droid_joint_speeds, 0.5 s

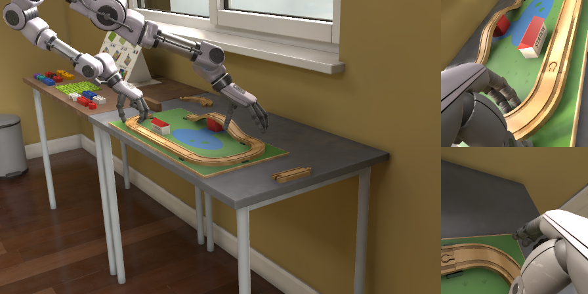R joints 47 -21 17 141 34 -142, 618 74 824, 0 0 -100, 100 0 0, 96, tips 15 -12 123, 26 105 124, 5 106 125, -16 106 122, -40 102 103. L joints -48 12 107 6 -21 8, 169 325 764, 0 -2 -100, -100 0 0, 47, tips 15 -16 124, 23 -78 125, 5 -78 125, -12 -43 56, -28 -40 51. Torso joints 566. Base. Camera 888 -1535 1332, -20 92 -33, 98 20 -4

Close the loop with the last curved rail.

[0.00, 0.00, 0.00, 0.00, 0.00, 0.00, 0.00, 0.000, 0.000, 0.000, 0.000, 0.000, 0.000, 0.000, 0.000, 0.000, 0.000, 0.000, 0.000, 0.000, 0.000, 0.000, -0.06, 0.32, 0.15, -0.35, -0.14, 0.83, 0.44, 0.000, 0.006, 0.000, 0.001, -0.006, 0.000, 0.000, -0.007, 0.000, 0.000, 0.003, 0.017, 0.000, 0.005, 0.015, 0.000, 0.000, 0.000, 0.000]
